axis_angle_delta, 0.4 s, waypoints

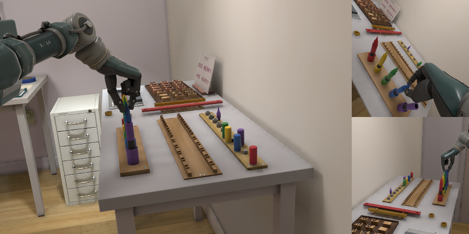R 428 -108 943, 4 3 -100, 84 54 5, 2, tips 15 35 125, 16 59 126, 6 45 63, -10 43 56, -22 42 51. Base. Camera 526 -985 1177, 3 95 -30, 100 -5 -7

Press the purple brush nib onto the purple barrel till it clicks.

position: 2.1 1.8 4.0; gripper: 0.8; thumb: 0.0 -0.5 0.0; index: -0.1 0.4 0.0; middle: 0.0 -0.2 0.5; ring: 0.0 -0.3 0.4; little: 0.0 -0.1 0.3
base: 0.0 0.0 0.0
